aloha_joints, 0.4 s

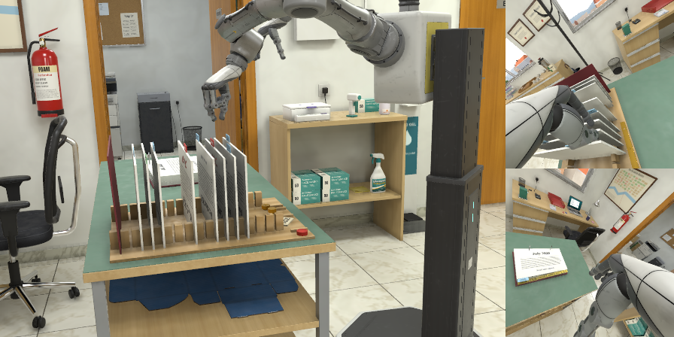R joints 101 32 -61 96 -111 99 -98, 557 77 1284, 0 0 -100, 100 0 0, 104, tips 9 -10 133, 25 112 135, 7 113 135, -11 113 131. L joints 104 113 -111 122 -116 81 -81, 419 549 1131, -1 -1 -100, -38 -93 2, 1, tips 16 -38 135, 17 -63 136, 7 -47 80, -11 -43 72. Torso joints 832. Base. Camera -584 1764 1333, 57 -79 -23, -81 -58 -3
[1.812, 1.972, -1.943, 2.131, -2.029, 1.413, -1.408, 0.01, 0.016, -0.038, 0.135, 0.017, -0.063, 0.136, 0.007, -0.047, 0.080, -0.011, -0.043, 0.072, 1.767, 0.556, -1.070, 1.680, -1.937, 1.727, -1.716, 1.00, 0.009, -0.010, 0.133, 0.025, 0.112, 0.135, 0.007, 0.113, 0.135, -0.011, 0.113, 0.131, 0.832, 0.000, 0.000, 0.000]

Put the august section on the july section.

[1.831, 2.327, -1.943, 2.066, -1.983, 1.235, -1.943, 0.00, 0.017, -0.038, 0.135, 0.017, -0.063, 0.136, 0.007, -0.047, 0.080, -0.011, -0.043, 0.072, 1.769, 0.557, -1.069, 1.676, -1.935, 1.727, -1.720, 1.00, 0.009, -0.010, 0.133, 0.025, 0.112, 0.135, 0.007, 0.113, 0.135, -0.011, 0.113, 0.131, 0.830, 0.000, 0.000, 0.000]
